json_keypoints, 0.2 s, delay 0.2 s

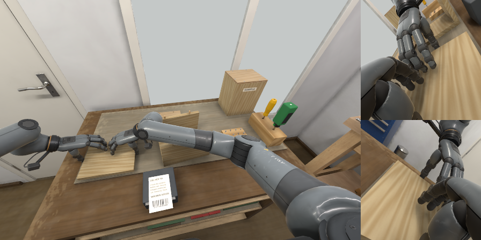R 519 199 45, 1 25 -97, 5 97 25, 88, tips 17 -7 123, 28 97 125, 6 98 125, -17 98 121. L 526 336 48, 10 -23 -97, -36 90 -25, 89, tips 16 8 123, 28 -97 125, 6 -98 125, -17 -97 122. Base. Head -8 43. Camera 134 -10 575, 73 -10 -68, -14 -99 0
{"right": {"points": [517.5, 168.8, 160.9, 515.8, 146.4, 31.3, 521.4, 250.6, 58.0], "thumb": [16.8, -6.7, 122.8], "index": [28.2, 97.3, 125.2], "middle": [5.6, 97.8, 124.7], "ring": [-17.2, 97.8, 120.7]}, "left": {"points": [513.7, 364.0, 164.0, 506.1, 385.0, 34.0, 545.5, 287.0, 61.8], "thumb": [15.8, 8.3, 122.8], "index": [28.2, -97.1, 124.7], "middle": [5.6, -97.8, 124.7], "ring": [-17.1, -97.4, 121.5]}, "base": [0.0, 0.0, 0.000], "head": [-0.137, 0.749]}

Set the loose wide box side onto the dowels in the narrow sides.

{"right": {"points": [517.4, 161.8, 231.6, 516.6, 147.8, 103.7, 520.6, 237.5, 127.6], "thumb": [17.7, 6.4, 124.9], "index": [28.2, 97.0, 125.5], "middle": [5.6, 97.9, 124.7], "ring": [-16.7, 97.6, 120.7]}, "left": {"points": [513.0, 353.5, 234.5, 508.4, 366.7, 106.5, 542.2, 283.0, 130.7], "thumb": [18.8, -3.6, 124.8], "index": [28.2, -97.0, 124.7], "middle": [5.6, -98.0, 124.7], "ring": [-17.0, -97.0, 121.4]}}
